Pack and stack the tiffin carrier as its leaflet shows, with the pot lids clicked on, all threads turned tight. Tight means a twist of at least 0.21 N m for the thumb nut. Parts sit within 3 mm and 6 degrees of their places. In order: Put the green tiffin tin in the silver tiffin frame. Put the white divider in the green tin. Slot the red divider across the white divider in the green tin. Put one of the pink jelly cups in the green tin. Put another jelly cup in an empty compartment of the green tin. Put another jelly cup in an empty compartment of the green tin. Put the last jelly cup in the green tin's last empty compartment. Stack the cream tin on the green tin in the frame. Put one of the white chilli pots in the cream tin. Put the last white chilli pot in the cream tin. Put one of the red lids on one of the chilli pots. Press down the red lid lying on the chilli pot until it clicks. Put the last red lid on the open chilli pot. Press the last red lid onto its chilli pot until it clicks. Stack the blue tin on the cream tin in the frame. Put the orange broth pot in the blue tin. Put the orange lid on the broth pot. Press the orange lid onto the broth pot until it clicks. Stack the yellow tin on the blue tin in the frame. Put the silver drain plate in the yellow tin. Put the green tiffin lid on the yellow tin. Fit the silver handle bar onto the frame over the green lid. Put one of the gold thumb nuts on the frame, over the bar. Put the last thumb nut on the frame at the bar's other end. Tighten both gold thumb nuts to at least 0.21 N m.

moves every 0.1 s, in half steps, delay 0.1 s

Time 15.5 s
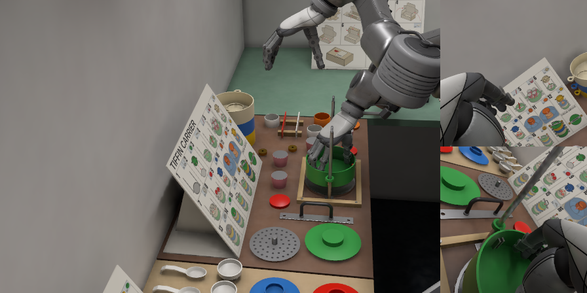C532 R567731568501600500411500454091t511505637i525612635m506611636r489613631e629690659 L539643558500600500598500479104t509510633i525388635m506387635r489387631e578610465

R503516500
R503504500
hold
R502500499m504529489r492511496
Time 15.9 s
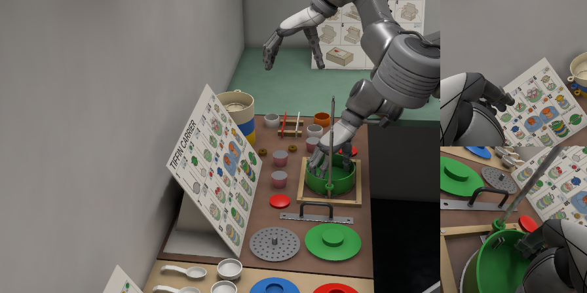C532 R567734568500600500411500454091t511505637i525612635m506612636r489613632e630690659 L539643558500600500598500479104t509510633i525388635m506387635r489387631e578610465

Rt496472491i500498500m502513495r496504498
Rt498488496i500495501m501499499r499496499
R499500498t499495497i500492500m500493499r500492500
R497500497t500499497i500491500m500491500r500490500
R497500497t500500498i500490500m500491500r500490500
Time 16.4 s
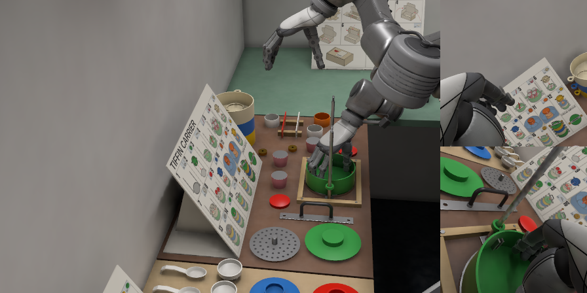C532 R567734567500600499411499454082t511507635i525605636m507604635r489606631e629690659 L539643558500600500598500479104t509510633i525388635m506387635r489387631e578610465

R497498497t500497499i500495500r500495500
R499498498t500501500i500495500m500495500r500495500
Rt500506500m500498500r500496500
R502498499t501522499i499489501m500495500
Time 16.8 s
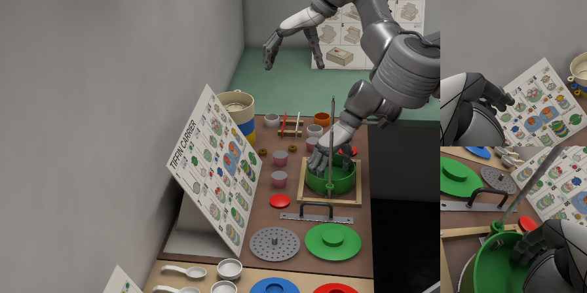C532 R566734567500600500411500454074t511506634i525597635m506596635r489598631e629690658 L539643558500600500598500479104t509510633i525388635m506387635r489387631e578610465

Rt502535495i499481499m500490499
R502496499t499498500i500498500m500499500
R500486500t497483500i501507499m500503500
R500472500i501512500
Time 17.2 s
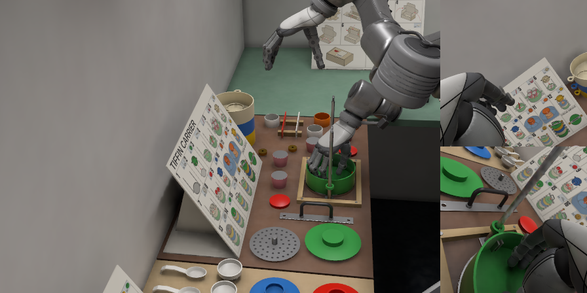C532 R566734567500600500411500454047t514525633i524586636m506590635r489595631e628690658 L539643558500600500598500479104t509510633i525388635m506387635r489387631e578610465

R503458500t498489500
R504450499
R502454499
R502466499
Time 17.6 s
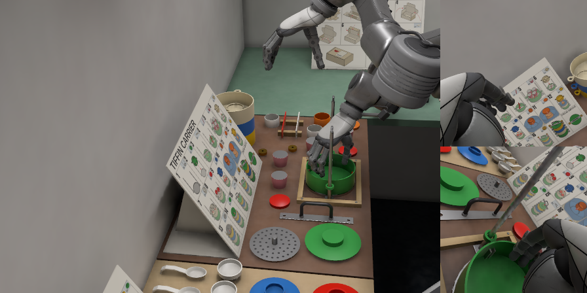C532 R566725567500600499411500454071t511507634i525595635m507594635r489595631e626685659 L539643558500600500598500479104t509510633i525388635m506387635r489387631e578610465

R503482500
hold
hold
hold
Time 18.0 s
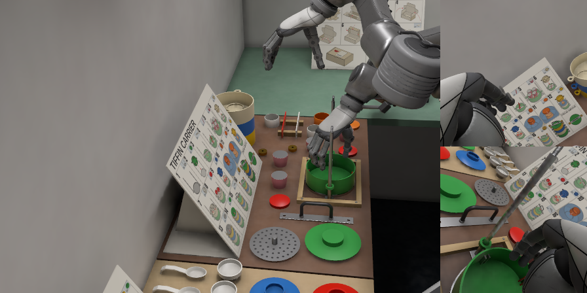C532 R566722567500600500411500454071t511507634i525595635m507594635r489595631e625684659 L539643558500600500598500479104t509510633i525388635m506387635r489387631e578610465

Ri500501500m500499500
Rt499496501i498505501m499488498r499493499
Rt499490501i495512501m499464479r499470489
Rt498486499i493515499m500457459r500451464
Rt498487498i493511498m501468454r501458449
Rt499492498i496505498r502479457
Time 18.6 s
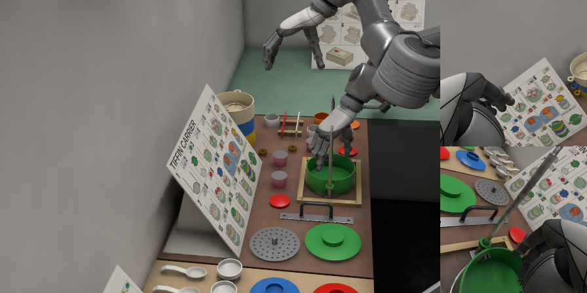C532 R566722567500600500411500454070t510498635i520607636m505560615r488564619e625684659 L539643558500600500598500479104t509510633i525388635m506387635r489387631e578610465

hold
Rm500499493r500499493
Rm500500495r500500494
hold
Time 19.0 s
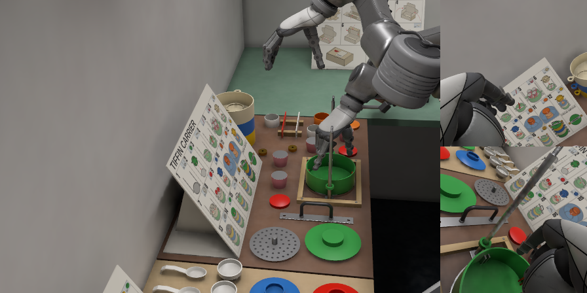C532 R566722567500600500411500454074t509490633i516612634m507547582r489542575e625684659 L539643558500600500598500479104t509510633i525388635m506387635r489387631e578610465

Rr500501497
hold
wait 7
R504482502t501504501i500495501
R508464504t501508501i500491501
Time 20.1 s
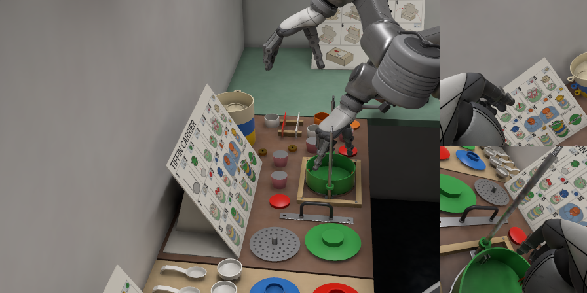C532 R566722567500600500411500454074t509490633i516612634m507547580r489543571e625683659 L539643558500600500598500479104t509510633i525388635m506387635r489387631e578610465

R511444504t502511501i500489501
R514430504t502511500i500489500
R516420510t502510500i500490500e487444516
R515414519t502510500i500489500e492436525
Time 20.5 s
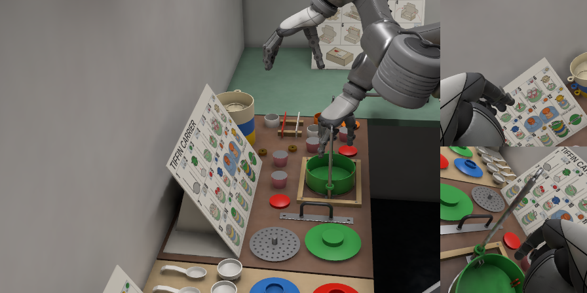C532 R568709568500600499411499454054t511503634i516598635m507547580r489543571e623675662 L539643558500600500598500479104t509510633i525388635m506387635r489387631e578610465

R513412528500502500500t502511500i500489500
R510414538500504500500t502511500i500489500
R507420549500508500500t502510500i500489500
R501428561500512500500t502509500i500489500
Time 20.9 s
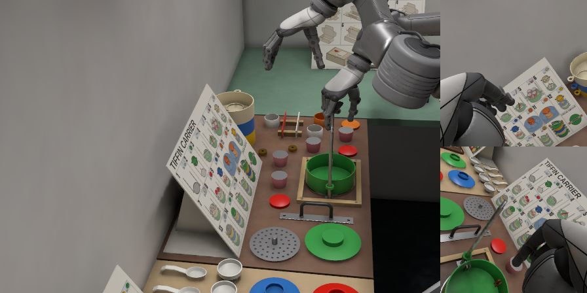C532 R571691575499600499410499456034t513515634i516584635m507547580r489543571e625662669 L539643558500600500598500479104t509510633i525388635m506387635r489387631e578610465

R494440572501514502500t501508500i499489500
R491454580500516503500t501507500i500493500
R485468585500518503500t501508500i500495500
R480482589498518501500t499499500
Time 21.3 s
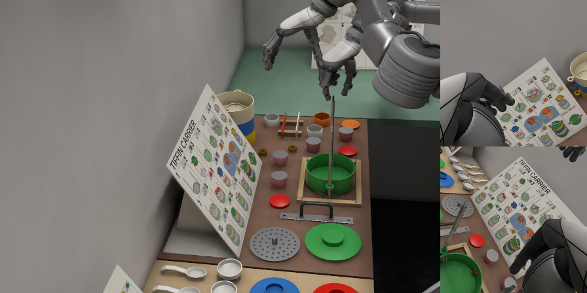C532 R569680591497600499406497466019t514525634i516573636m507547580r489543571e634654678 L539643558500600500598500479104t509510633i525388635m506387635r489387631e578610465

R476496590500520503500t500508498i501487497m500500499r500500498
R473508590500520503500t500499500i500498500m500500501r500500499
R472520585501522504500t501503500r500500501
R471532581501522504500t500501501m500500501r500500501
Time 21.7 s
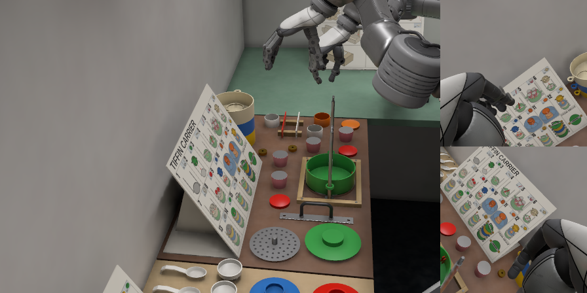C532 R564679608496600498402496478010t515530633i517565634m507547580r489543570e642653684 L539643559500600500598500479104t509510633i525388635m506387635r489387631e578610465

R471544575501522504500t500503500e533518515
R470552571503522503500t500510498i501489497m500500498r500500499
R474560563503520503500t500501500i499500500m500500499r499500500
R475568554501520504500r500500501
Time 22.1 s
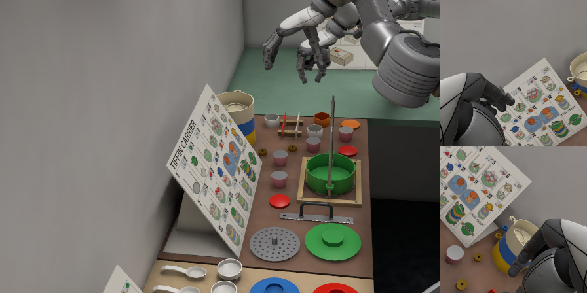C532 R557690627493600500400493496005t516534633i517564634m507547580r489543571e651659688 L539643559500600500598500479104t509510633i525388635m506387635r489387631e578610465

R478576546501520504500i499506501m500500501r500500501
R482582538501518504500t500499501
R486584527501516504500
R488584520501516504500
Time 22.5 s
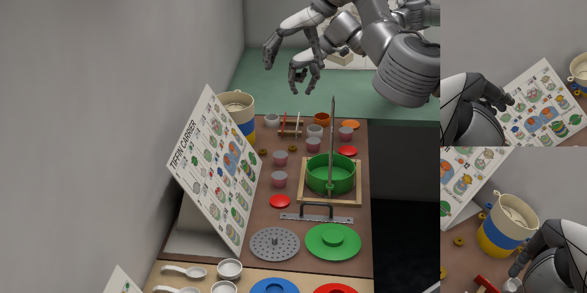C532 R552706637491600501401491510010t515531634i516569635m507547580r489543572e654669687 L539643559500600500598500479104t509510633i525388635m506387635r489387631e578610465

R493580511501514504500
R497574505501510502500
R500558500501506502500e500534487
R502540496501504502500
